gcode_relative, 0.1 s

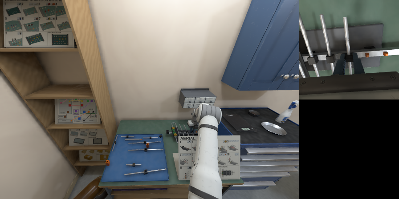R 677 -272 867, 1 0 -100, 0 -100 0, 17. Base. Camera 14 148 1619, 86 -2 -51, -2 -100 0

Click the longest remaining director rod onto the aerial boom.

G91 G1 X0.0 Y0.0 Z0.0 A0.0 B0.0 C0.0 S0.2
